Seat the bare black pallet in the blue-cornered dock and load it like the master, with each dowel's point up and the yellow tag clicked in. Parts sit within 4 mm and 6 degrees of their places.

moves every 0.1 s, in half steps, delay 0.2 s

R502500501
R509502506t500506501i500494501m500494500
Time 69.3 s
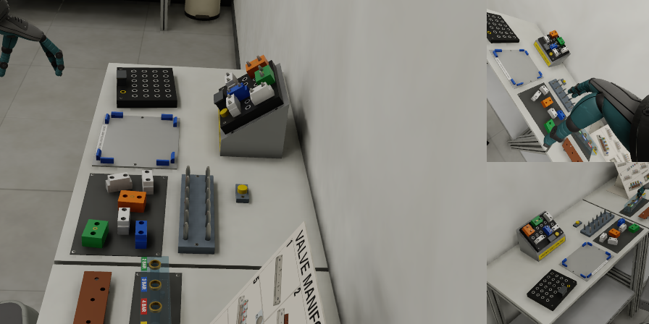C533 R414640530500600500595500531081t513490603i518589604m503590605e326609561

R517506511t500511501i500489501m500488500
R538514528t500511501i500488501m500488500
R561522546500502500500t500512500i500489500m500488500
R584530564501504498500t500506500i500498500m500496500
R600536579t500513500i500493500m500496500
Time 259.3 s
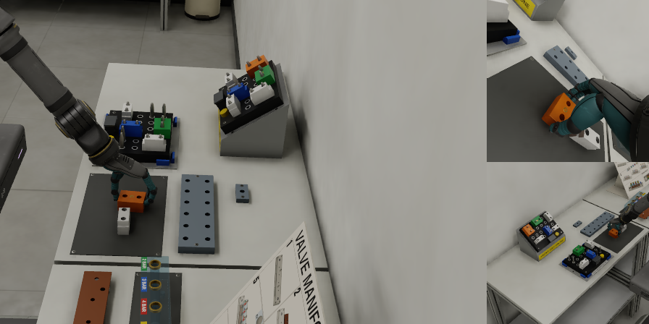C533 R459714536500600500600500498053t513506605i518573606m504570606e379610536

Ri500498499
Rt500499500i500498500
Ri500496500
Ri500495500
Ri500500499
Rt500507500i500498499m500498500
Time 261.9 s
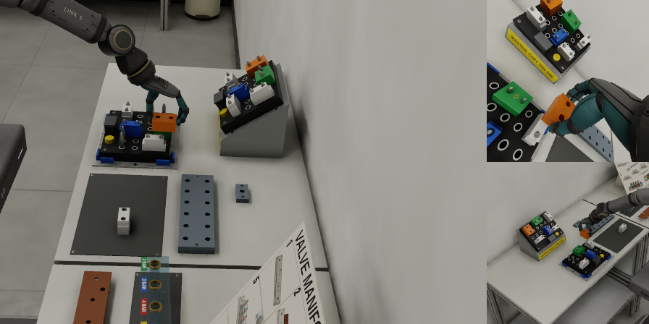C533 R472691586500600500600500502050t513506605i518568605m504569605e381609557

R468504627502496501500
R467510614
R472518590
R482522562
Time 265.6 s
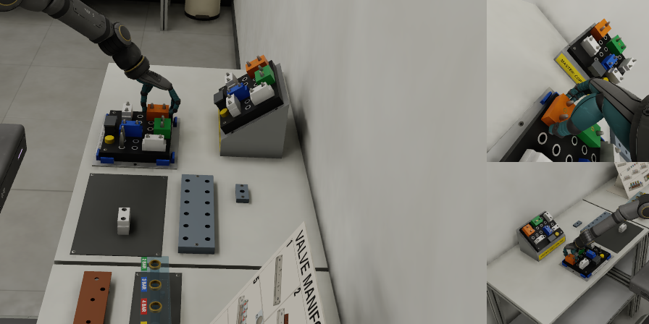C533 R464707621500600500600500505053t513504605i518570605m504570605e389617573

Rt500501500i500504500m500503500
R501498498
R501494498t500501500
R501482498
R501472492
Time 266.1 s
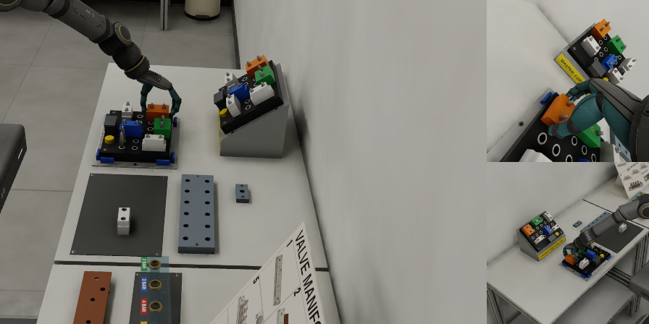C533 R464707621500600500600500505059t513503605i518575605m503575605e389617573

R503464467
R507464434
R511470397
R513476370500498500500
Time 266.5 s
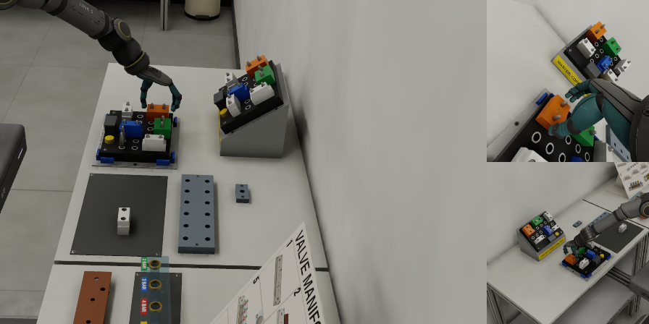C533 R464703619500600500600500505060t513503605i518575605m503575605e388615571

R514484353
R510490345
R508494341
R503498342
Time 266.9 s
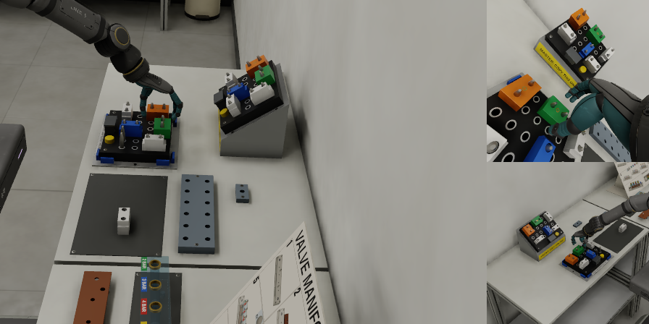C533 R467699599500600500600500506060t513503605i518575605m503575605e383611563

R499498342498498499500
R494500343
R490498343
R485498343
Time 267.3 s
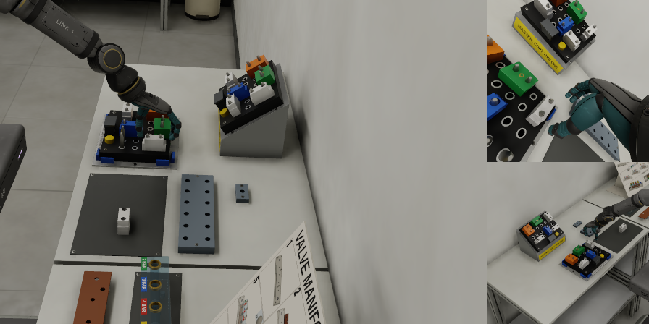C533 R467699574500600500600500507060t513503605i518575605m503575605e379608554

R479500343
R474500343500498500500
R471502346
R469504352
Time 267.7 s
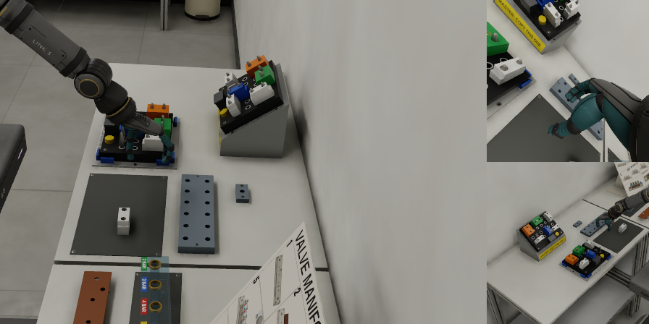C533 R465699550500600500600500507060t513503605i518575605m503575605e375607547

R468510364498498499500
R469516378
R477522411e501508455
R486526445
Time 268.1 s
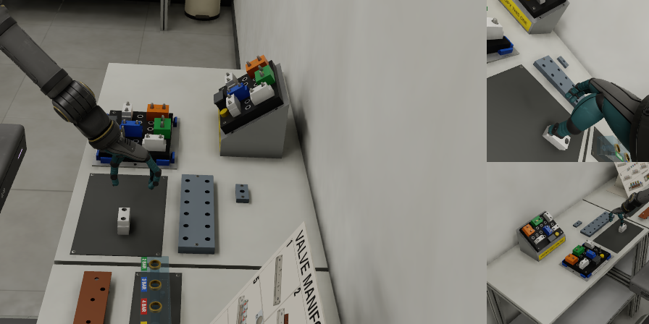C533 R460700528500600500600500508060t513503605i518575605m503575605e373607541

R493520474
R497512490
hold
hold
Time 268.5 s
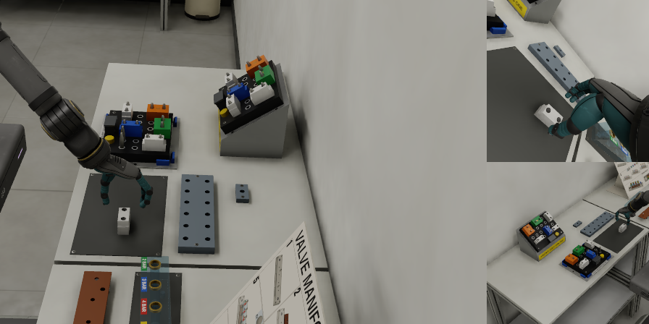C533 R458703518500600500600500509060t513503605i518575605m503575605e374608535

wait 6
R500506500t500505500i500495500m500494500
R500510500t500511500i500489500m500489500
R500516500t500511500i500488500m500488500
R500518500t500511500i500490500m500490500
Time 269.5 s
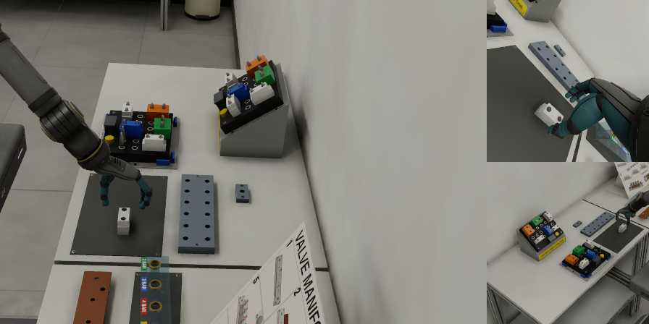C533 R458704518500600500600500509058t513504605i518574605m503574605e374609534

R500520500t500503500i500495500m500495500
R500518500t500503500i500497500m500497500
R500518500t500500499m500500501
R501518498t500505499i500495499m500498500
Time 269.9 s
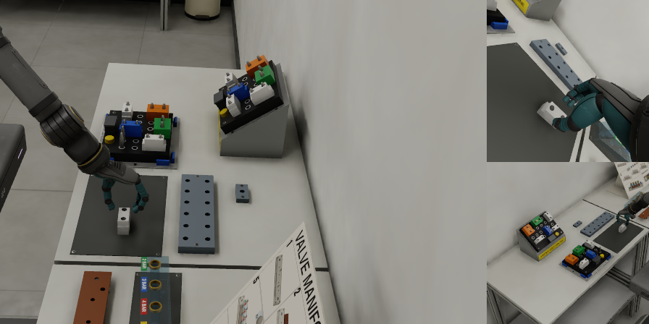C533 R458706519500600500600500509033t513516605i518562605m504561605e375609532

R500518500t500501500i500499500m500499500
R503518499t500505499i500497499m500498499
R502518501t499500500i500502500m500501500
R500516500m500501500
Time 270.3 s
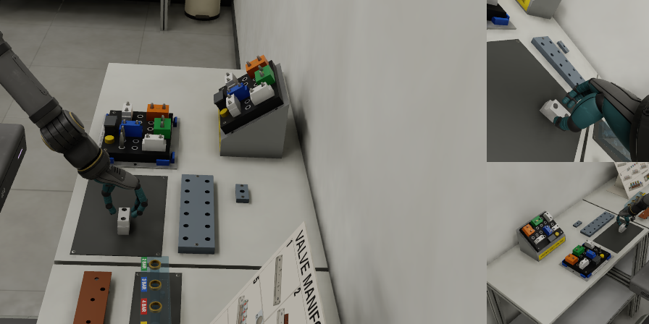C533 R458709519500600500600500509028t513518604i518558605m504560605e376610530

R500512500t500499501
hold
hold
hold
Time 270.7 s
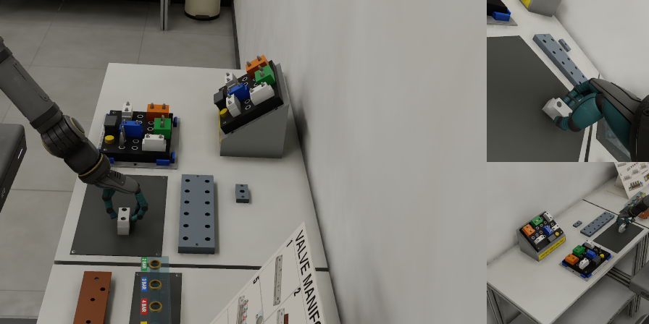C533 R458712519500600500600500509029t513519604i518560605m504560605e376611528

hold
Rt500506500i500496500m500495500
hold
Rt500506500m500495500
Rt500505500i500496500m500495500
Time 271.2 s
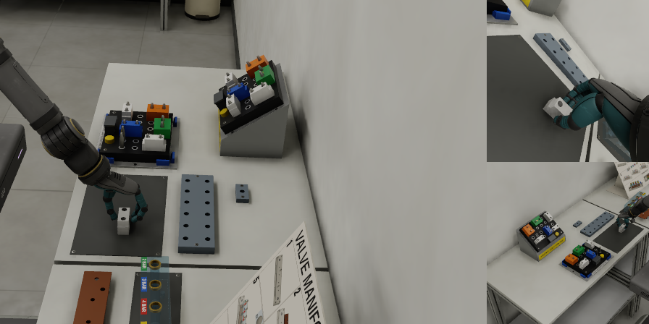C533 R458712519500600500600500509025t513521605i518558605m504558605e376612527

Rt500500499i500496500m499500500
Rt500502499i500501500m500499500
Rt500508498i500498499m500498499
Rt501514496i500495498m501496498
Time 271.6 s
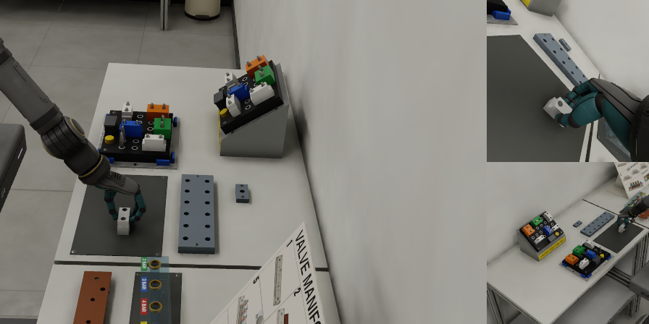C533 R458712519500600500600500509020t513523605i518555605m503555606e376612527

Rt501515496i500492498m500495498
hold
R501492498t501513496
R502478501
R505452504
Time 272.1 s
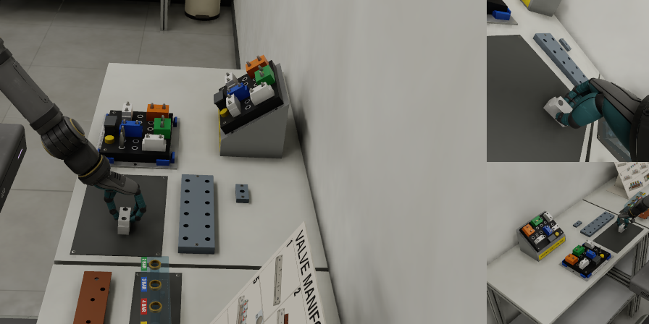C533 R458712519500600500600500509018t513526604i518556605m503555605e376612527

R510422513
R522400530
R538394556
R555410584
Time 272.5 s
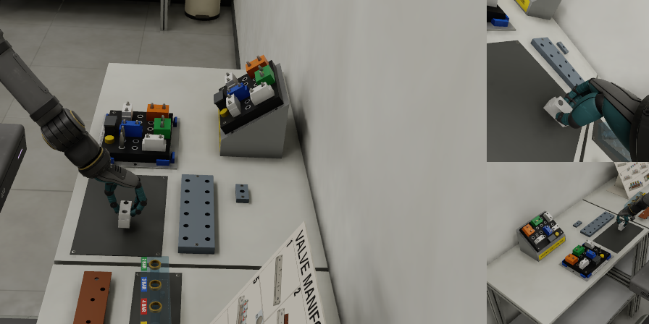C533 R458706519500600500600500509018t513526604i518556605m503555605e375609532

R566438608502502501500
R566466626
R558484640
R538494647
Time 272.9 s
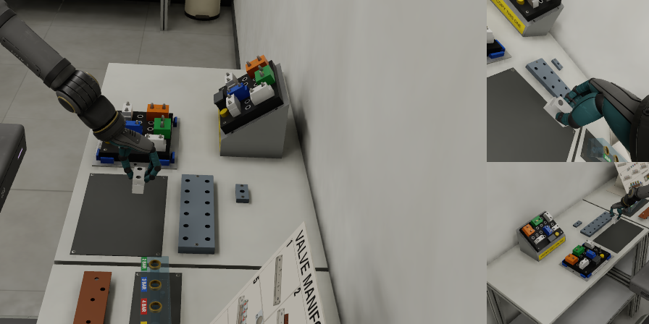C533 R465692530500600499600500509018t513526604i518556605m503555605e373607542

R511498651501504498500
R479498649
R448498641
R423498628502502501500
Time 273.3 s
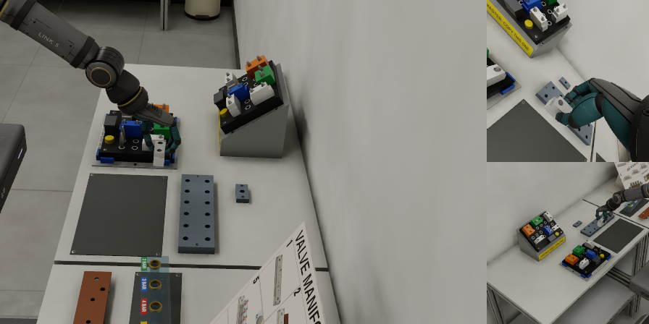C533 R472690552500600500600501508018t513526604i518556605m503555605e376607546

R407500614502502501500
R402504599
R406510583502502501500
R423518564
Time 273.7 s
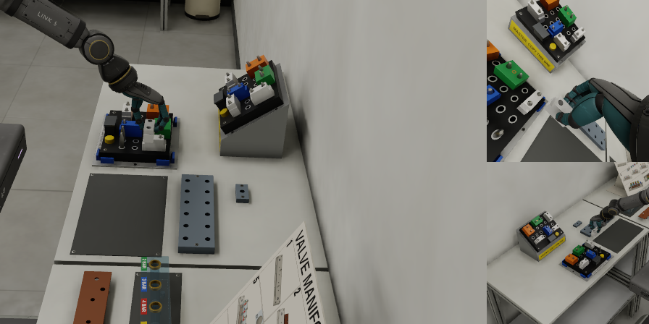C533 R462690574500600500600500506018t513526604i518556605m503555605e369606552

R446524543
R469522524
hold
hold
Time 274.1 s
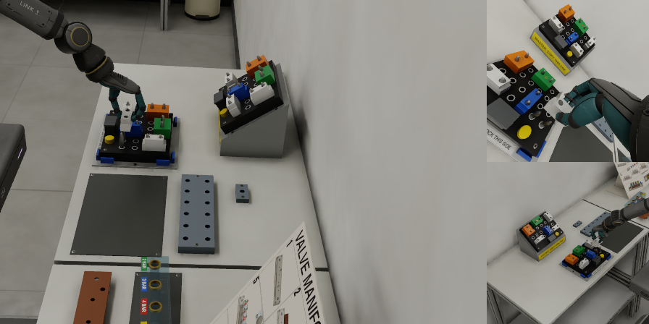C533 R448692585500600500600500505018t513526604i518556605m503555605e360605555

R500502500
hold
hold
hold
